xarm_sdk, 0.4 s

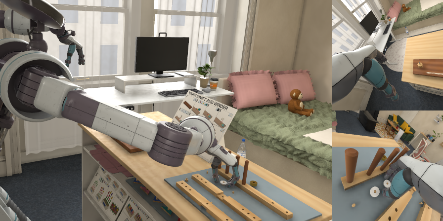R 772 -399 29, 0 1 -100, 55 -84 -1, 34, tips 21 30 153, 34 85 154, 9 84 154. L 453 576 382, 0 0 -100, -82 -57 0, 119, tips 21 14 152, 30 -130 154, 6 -130 154. Base. Camera -233 -1396 755, 54 79 -29, 84 -54 7
right.set_servo_cartesian([772.3, -399.2, 29.2, -179.7, -0.1, 33.2])
right.set_gripper_position(241)
right.move_thumb(20.8, 30.0, 153.3)
right.move_index(33.9, 84.7, 154.1)
right.move_middle(8.8, 83.7, 154.4)
left.set_servo_cartesian([452.7, 576.4, 381.7, 179.9, -0.1, -55.4])
left.set_gripper_position(850)
left.move_thumb(21.5, 13.7, 151.9)
left.move_index(29.9, -129.7, 153.6)
left.move_middle(5.8, -130.2, 154.5)
base.move(0.0, 0.0, 0.0)

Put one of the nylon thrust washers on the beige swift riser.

right.set_servo_cartesian([772.7, -400.0, 25.4, -180.0, 0.0, 33.1])
right.set_gripper_position(105)
right.move_thumb(21.7, 36.1, 153.3)
right.move_index(33.9, 79.5, 154.7)
right.move_middle(9.3, 78.5, 154.5)
left.set_servo_cartesian([453.6, 575.9, 381.8, 179.9, -0.1, -55.4])
base.move(0.0, -0.1, 0.0)
